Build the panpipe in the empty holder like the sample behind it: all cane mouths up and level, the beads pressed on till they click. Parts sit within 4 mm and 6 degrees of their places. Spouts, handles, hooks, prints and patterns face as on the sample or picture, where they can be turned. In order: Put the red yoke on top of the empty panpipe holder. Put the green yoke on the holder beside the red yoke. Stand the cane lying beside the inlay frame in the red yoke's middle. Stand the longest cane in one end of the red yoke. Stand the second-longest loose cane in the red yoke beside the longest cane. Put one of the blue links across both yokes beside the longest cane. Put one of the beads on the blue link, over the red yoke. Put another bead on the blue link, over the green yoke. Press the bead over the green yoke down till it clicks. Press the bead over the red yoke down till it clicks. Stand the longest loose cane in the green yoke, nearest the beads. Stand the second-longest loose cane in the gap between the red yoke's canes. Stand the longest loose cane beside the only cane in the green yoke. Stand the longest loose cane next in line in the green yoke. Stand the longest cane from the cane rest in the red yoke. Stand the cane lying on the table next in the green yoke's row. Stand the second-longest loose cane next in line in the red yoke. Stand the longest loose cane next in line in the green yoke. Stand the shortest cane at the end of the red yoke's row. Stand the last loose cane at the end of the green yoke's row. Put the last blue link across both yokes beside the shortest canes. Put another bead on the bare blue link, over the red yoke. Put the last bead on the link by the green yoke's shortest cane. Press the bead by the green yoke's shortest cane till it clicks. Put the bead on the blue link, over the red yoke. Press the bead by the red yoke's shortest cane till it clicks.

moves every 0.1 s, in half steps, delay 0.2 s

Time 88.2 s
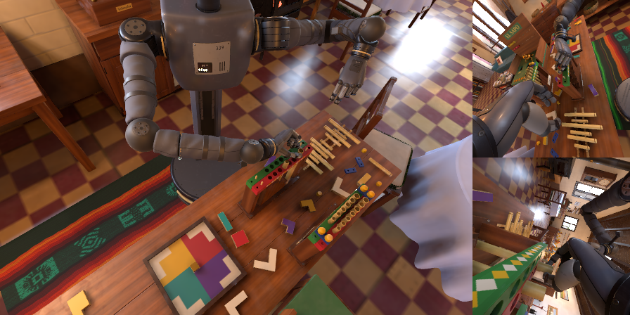C558 R569680370589543485517499599007t515529624i516558625m507545565r490541558l478541552e446647355 L601654414500600500540500592034t515478624i524429625m506429625r490460566l479461559e609648501

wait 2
Rm500501500r500501499
R498504499t501510498i501491497
R498508499t500503499i500497499m500499500
R498508499t500499500i500501500m500499500r500499501
R498508499t500498500i500502500
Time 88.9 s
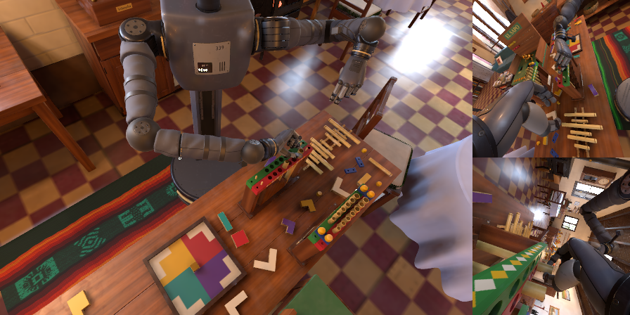C558 R569680370589544486517498599008t515529624i516558625m507545563r490542556l478542551e447647355 L601654414500600500540500592034t515478624i524429625m506429625r490460566l479461559e609648501

R500506500t500497500i500503500
R500504500
Rt500499500i499502500m500500501
Rt500502500i499504500m500498503r500500503l500499501
Rt500502500i499504500m500499507r500499504l501498505
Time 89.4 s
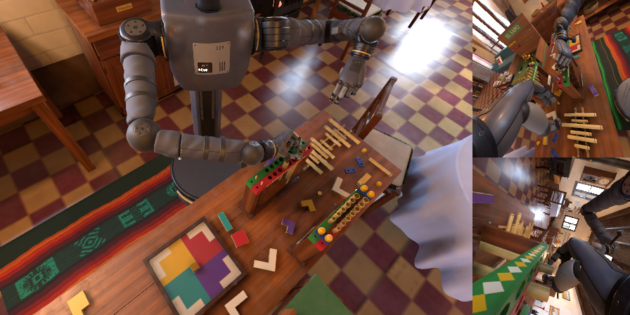C558 R569682370589544486517498599013t515525624i516562625m507544563r490541557l478542551e447647355 L601654414500600500540500592034t515478624i524429625m506429625r490460566l479461559e609648501

Rm500500505r499501505l500498504
R500496500i500502500m500500503r500499505l501498504 L500492500
R500488500m500500502r500499505l501498503 L500478500
R500474500r500499503 L500458500
R500460500m500500502r500500502l500500502 L500444500
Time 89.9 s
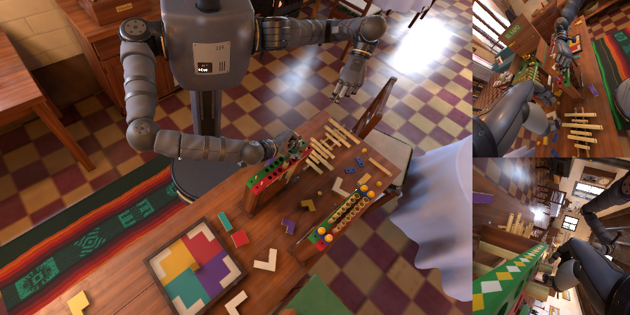C558 R569681370589544486517498599012t515527624i515567625m507543569r490541563l479539556e447647355 L601652414500600500540500592034t515478624i524429625m506429625r490460566l479461559e610648501

R500442500t500499500m499500502 L498434499
R498426499m499500502 L499436502e528478458
R497412501m500500502l500501501 L499452502
R499406502m500500502 L500470500
R502402501m500501502 L500486500
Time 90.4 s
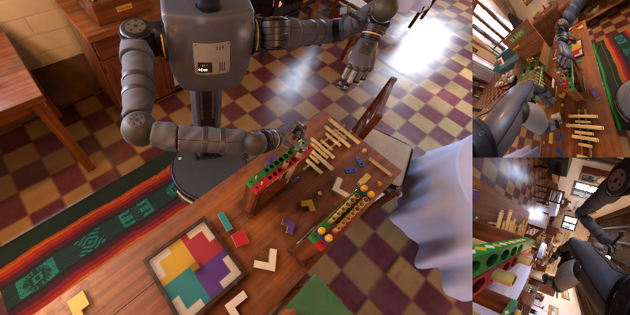C558 R569666370589544485517498599013t515527624i515567625m506543572r490540566l479538559e446638354 L601637414500600500540500592034t515478624i524429625m506429625r490460566l479461559e615642494

R500402500
R499410502
R499426502
R500448500
R500468500
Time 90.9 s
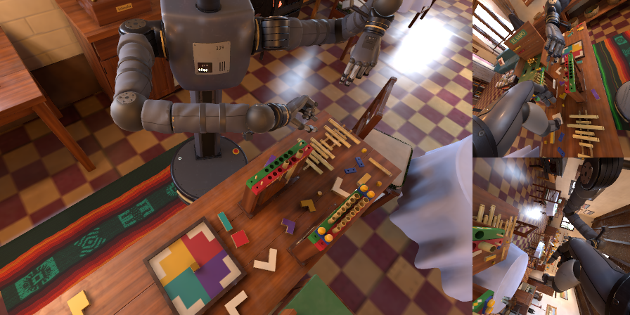C558 R569641370588544486517498599014t515527624i515567625m506543574r490540566l479539560e446621353 L601634414500600500540500592034t515478624i524429625m506429625r490460566l479461559e617641491

R501486498
hold
hold
hold
B500500498
B498500492
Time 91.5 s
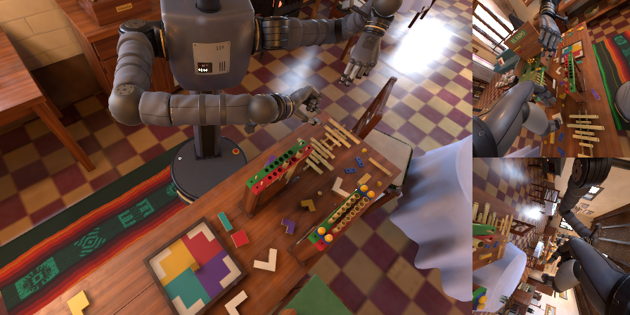C558 R569634370589544486517498599014t515527624i515567625m506543574r490540566l479539560e446616354 L601634414500600500540500592034t515478624i524429625m506429625r490460566l479461559e617641491

B496500482
B494500471
R496500500 L496500498 B492500462
B490500454
L496502498 B488501446
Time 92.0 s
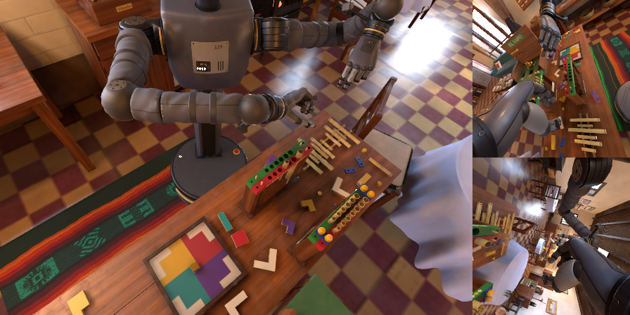C558 R563634367587544480523498597014t515527624i515567625m506543574r490540566l479539560e441616357 L598634409500600500545500589034t515478624i524429625m506429625r490460566l479461559e618641486

R497502501 B487501439
B485501433
B484501429
B483501424
B483501420
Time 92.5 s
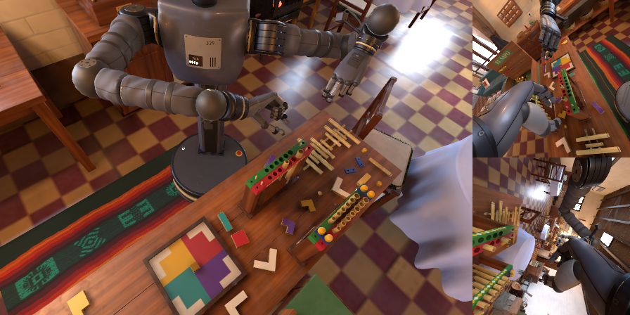C558 R540634359581544462543498590014t515527624i515567625m506543574r490540566l479539560e419616375 L583634392500600500563500577034t515478624i524429625m506429625r490460566l479461559e619641465

L498502499 B482501417
B482501416
B481501417
R490502498 B482501418
B483501420
